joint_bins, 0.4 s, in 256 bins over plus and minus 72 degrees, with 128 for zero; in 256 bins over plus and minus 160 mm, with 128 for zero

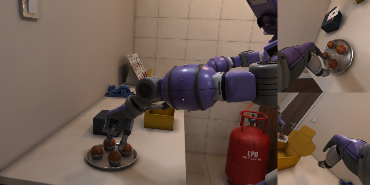R joints 108 66 -97 100 -148 -17 -132, 594 -159 177, 49 56 -67, 45 50 74, 25, tips 15 19 124, 15 74 126, 6 43 74, -10 40 66. L joints 85 82 -65 87 83 -39 -23, 536 510 78, 12 28 -95, -92 39 0, 28, tips 16 -16 124, 16 -74 125, 6 -44 73, -10 -40 65. Torso joints 388. Base. Camera 176 1079 399, 43 -87 -22, -89 -45 5

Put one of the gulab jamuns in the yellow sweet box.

128 128 128 128 128 128 128 65 128 128 128 128 128 128 128 128 128 128 128 128 128 128 128 128 128 128 128 101 128 133 128 127 121 128 128 128 129 128 128 129 128 128 128 128
